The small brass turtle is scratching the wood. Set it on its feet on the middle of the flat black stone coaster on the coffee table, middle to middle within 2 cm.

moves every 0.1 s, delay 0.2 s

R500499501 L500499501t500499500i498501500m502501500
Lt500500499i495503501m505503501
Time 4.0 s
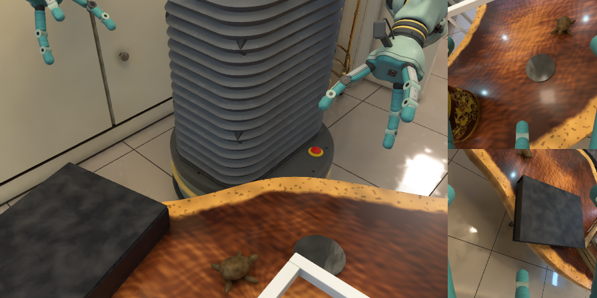C540 R428583442552560439428493431142t500418647i571541647m429541647e399570544 L563598389458558431411489545142t500582647i571459647m429459647e617597484

Lt500500499i482510505m518510505
Lt500498500i482510505m518510505
Lt500496501i482510504m518510504
Lt500496501i482511502m518510502
Lt500496501i482511501m518510501
Lt500496500i482510499m518510499
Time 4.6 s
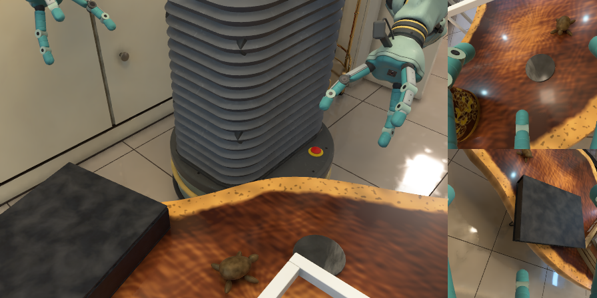C540 R428584442552560440428493431142t500418647i571541647m429541647e399570544 L563598389458558431411489545118t500580646i553469651m447469651e617597484

Lt500494500i482510498m517510498
Lt500492500i484509497m516510497
Lt500489500i486508498m514508498
Lt500491500i487507498m512507498
Li488507497m512507497
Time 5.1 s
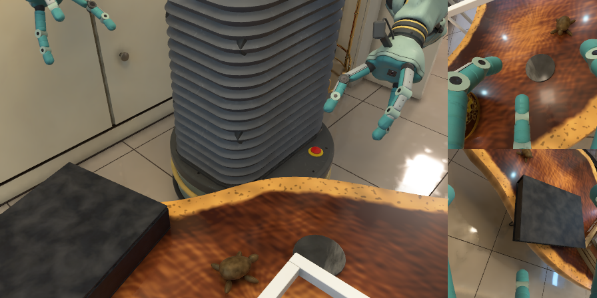C540 R428584442552560440428493431142t500418647i571541647m429541647e399570544 L563598389458558431411489545068t500569647i524486650m475486650e617597484

Li490506497m511506497
hold
hold
L501498501
L501497501
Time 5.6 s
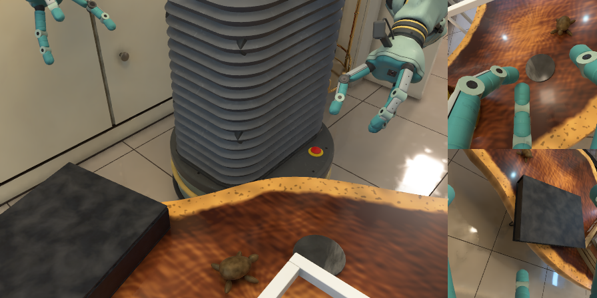C540 R428584442552560440428493431142t500418647i571541647m429541647e399570544 L563598389458558431411489545040t500562647i510494647m491494647e617597484

hold
hold
hold
L491504494501503498500
L481511486502507496500
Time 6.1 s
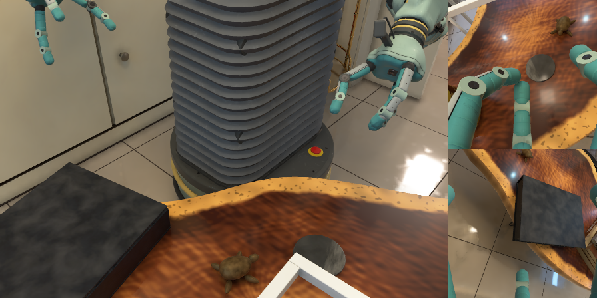C540 R428584442552560440428493431142t500418647i571541647m429541647e399570544 L563597389458558431411489545039t500562647i509495647m492495647e618597484

L471516477503512493500
L464520472503514491500e494500445
L459522468504517490500e490497437
L456523467504518490500e485495434
R501498501 L455523466505518490500e482491432
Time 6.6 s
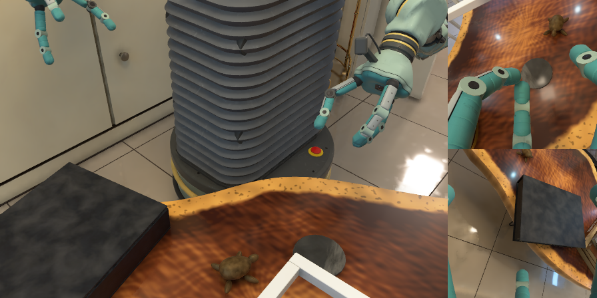C540 R428584442552560440428493431142t500418647i571541647m429541647e399570544 L552604381454565439418494557039t500562647i509495647m492495647e616597465

L454524465505518489500e476490434
L455524465504518489500e470489436
L455525466504518489500e463490441
L456528467504518489500e456492447
L457530469505518490500e449495453
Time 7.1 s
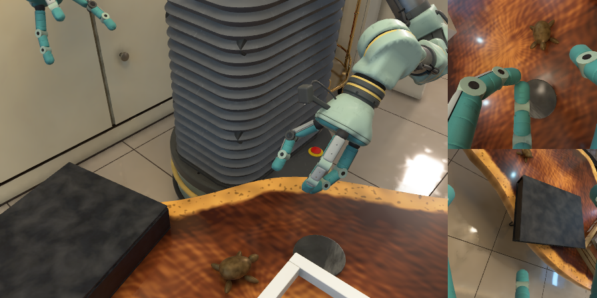C540 R428583442552560440428493431142t500418647i571541647m429541647e399570544 L532616366451576458436502577039t500562647i509495647m492495647e605593436

L462532473504517490500
L467532478504516492500
L476529485503513493500
L484524491502510495500
L492515497
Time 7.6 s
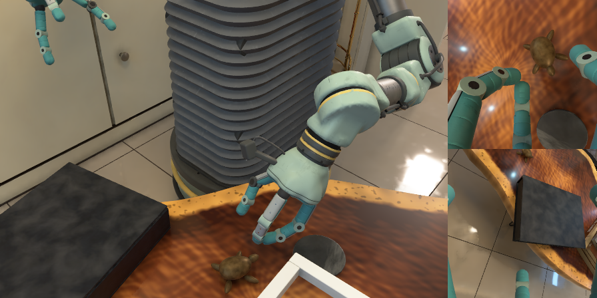C540 R428584442552560440428493431142t500418647i571541647m429541647e399570544 L515631353455586476459504591039t500562647i509495647m492495647e584591420

L497506499
hold
hold
L500498501500500499500
hold
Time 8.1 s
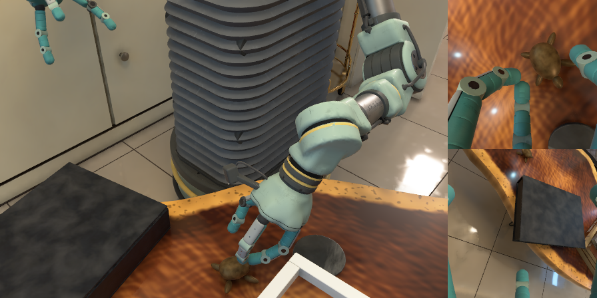C540 R428583442552560440428493431142t500418647i571541647m429541647e399570544 L512637351456588480466504594039t500562647i509495647m492495647e580591419

hold
L501506501t500501500
L501514501
L500521501
L499523500
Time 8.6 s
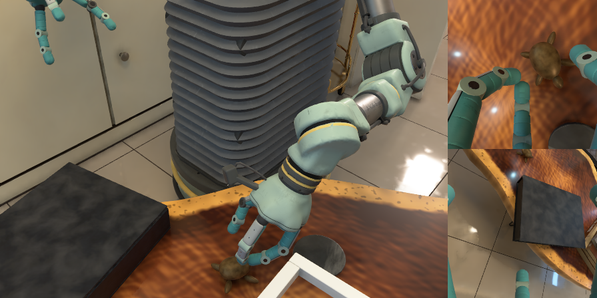C540 R428583442552560440428493431142t500418647i571541647m429541647e399570544 L512639351457588481466504594039t500563647i509495647m492495647e579592419

L497523499
L494521498
L492517499
L492513500
L493509501
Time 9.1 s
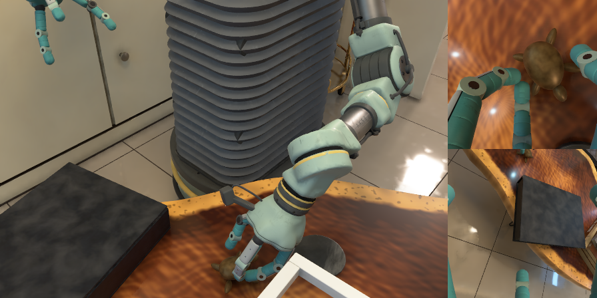C540 R428583442552560440428493431142t500418647i571541647m429541647e399570544 L510649351457588481466504594039t500563647i509495647m492495647e575595421

L495506501
L498503501
hold
hold
hold
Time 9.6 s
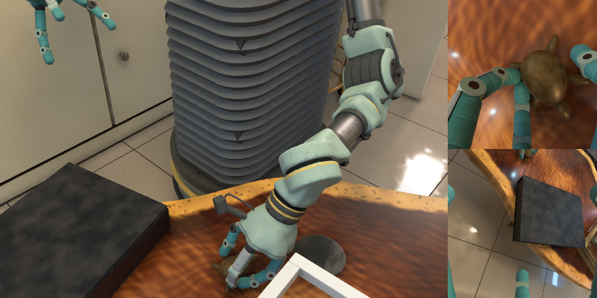C540 R428583442552560440428493431142t500418647i571541647m429541647e399570544 L508653351457588480466504594039t500563647i509495647m492495647e572596421

Lt500490501
hold
Lt500490500
L500499501t500492500
Lt500494499
Lt500492499
Lt500491499i499501500
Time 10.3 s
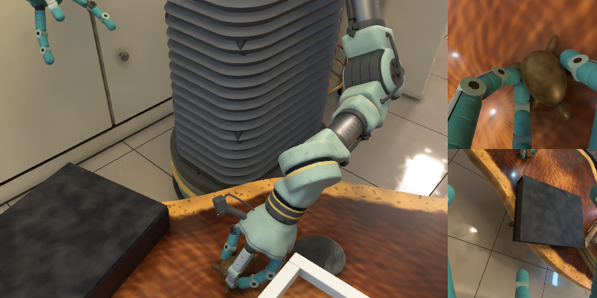C540 R428583442552560440428493431142t500418647i571541647m429541647e399570544 L508653351457588480466504594032t500551648i509494647m492495647e572596421

L500498501t500490499i499503499m499502500
Lt500490499i499505499m499503500
Lt500490499i498507498m499505500
Li497507498m500505499
Lt500491498i497507497m501506498
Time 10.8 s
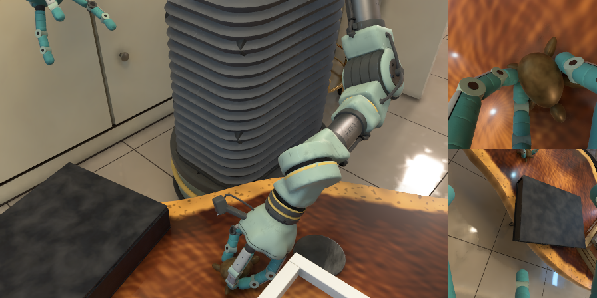C540 R428583442552560440428493431142t500418647i571541647m429541647e399570544 L508653351457588480466504594030t500546647i509493647m490494648e572596421

hold
L500497501
L501490500
L504483501500499500500
L515478503500495500500
L527479507500491500500
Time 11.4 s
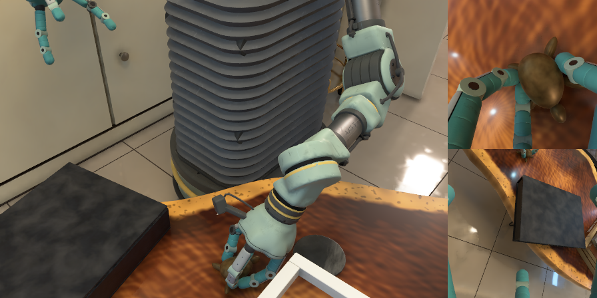C540 R428583442552560440428493431142t500418647i571541647m429541647e399570544 L508651351457588480466504594030t500547647i508493647m490495647e573595421

L541485510500486500500e536502517
L551492513500484500500e542503523
L557497515500482500500e545502527
L559498515500482500500e544500528
L554500514500484500500
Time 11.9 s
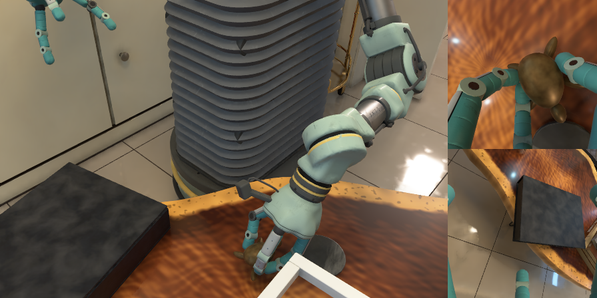C540 R428583442552560440428493431142t500418647i571541647m429541647e399570544 L523646354461588473450504586030t500546647i508493647m490495647e590596428

L548501512500486500500
L537502510500489500500
L528502507500491500500
L516501505
L507500503
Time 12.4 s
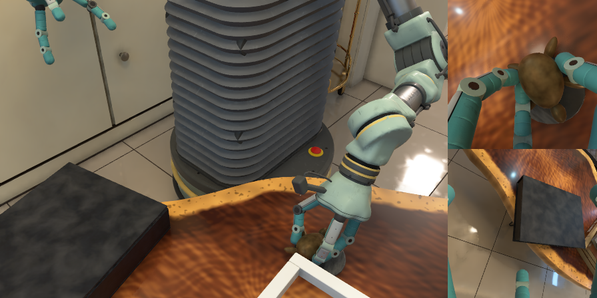C540 R428583442552560440428493431142t500418647i571541647m429541647e399570544 L545646359468588465432504573030t500546647i508493647m490495647e604595439

hold
hold
L499501501
L498504502
L498506502
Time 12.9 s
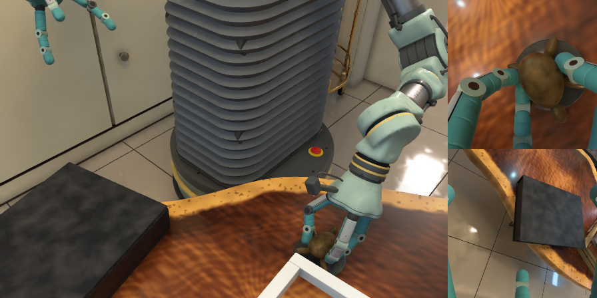C540 R428583442552560440428493431142t500418647i571541647m429541647e399570544 L548647360469588464429504571030t500546647i508493647m490495647e605595440

L499506502
L500505501
L500504501
hold
hold
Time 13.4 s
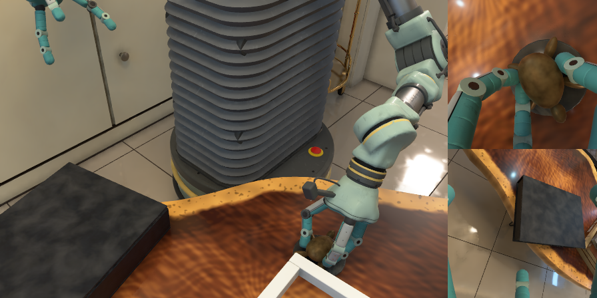C540 R428583442552560440428493431142t500418647i571541647m429541647e399570544 L548651360469588464430504571030t500546647i508493647m490495647e603596441

L500499501
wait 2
Lt500509500i503498500m498498500
Lm498497500
Lt500509500
Lt500509499
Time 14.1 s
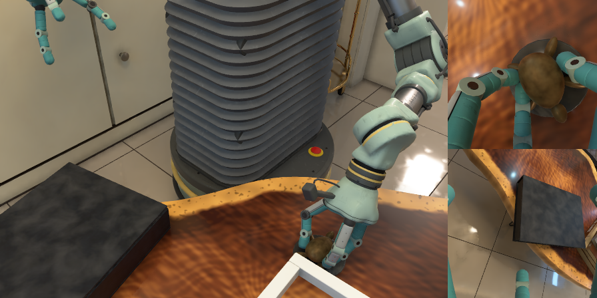C540 R428583442552560440428493431142t500418647i571541647m429541647e399570544 L548651360469588464430504571033t500550647i509493647m489494647e603597441

Lt500507500i501501500m500500499
hold
L500499500
Lt500501500
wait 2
L502491502t500478500i514492501m486492501
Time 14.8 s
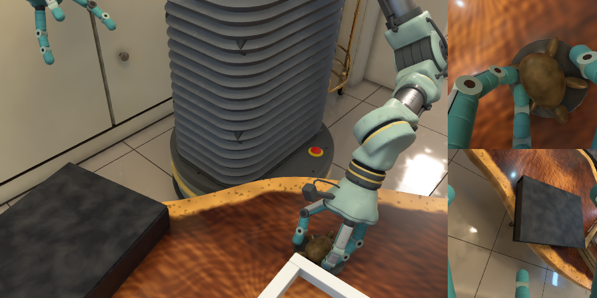C540 R428583442552560440428493431142t500418647i571541647m429541647e399570544 L547651360469588464430504571044t500562647i512493647m489493646e603597441

L505483503t500486500i530483500m470483500
L508474505t500499499i535480499m464480500
L510468508t500518500i533481499m466481500
L511459511t500522500i528484499m471484499
L512454514t500526500i526485499m474486499e525479500
L512452515t500517500
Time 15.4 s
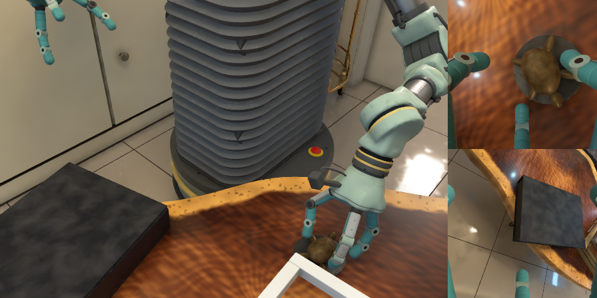C540 R428583442552560440428493431142t500418647i571541647m429541647e399570544 L550642362469588464429504571101t500560647i549471647m450471648e610591441

L511455515500500500500m491495499
L510462513t500503500
L508470510
L505481506
L502490503
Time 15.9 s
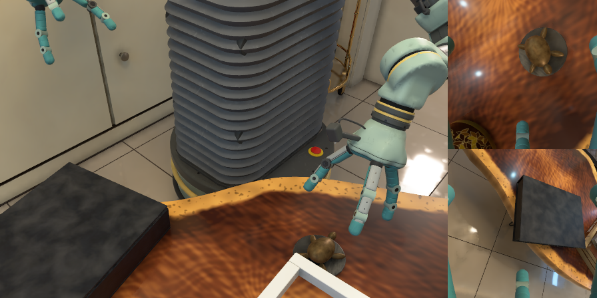C540 R428583442552560440428493431142t500418647i571541647m429541647e399570544 L555625368469588464429504571142t500582647i571459646m429459646e619583441

hold
hold
hold
hold
hold
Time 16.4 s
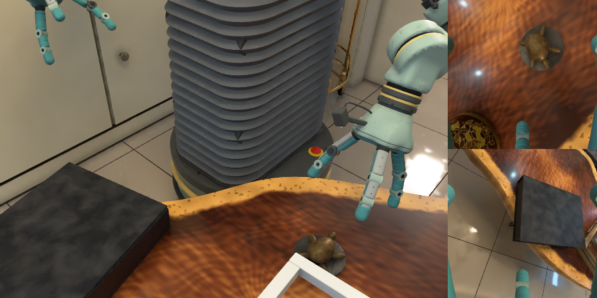C540 R428583442552560440428493431142t500418647i571541647m429541647e399570544 L556620369469588464429504571142t500583647i571459646m429459646e622580441

hold
hold
hold
hold
hold
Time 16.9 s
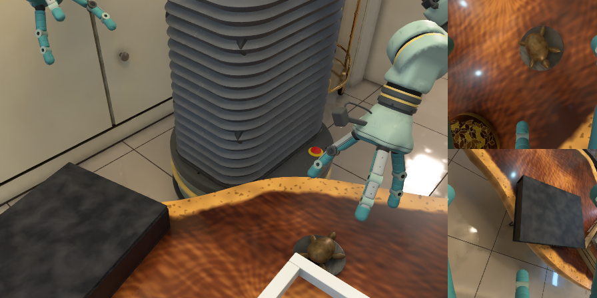C540 R428583442552560440428493431142t500418647i571541647m429541647e399570544 L556620369469588464429504571142t500583647i571459646m429459646e622580441

done
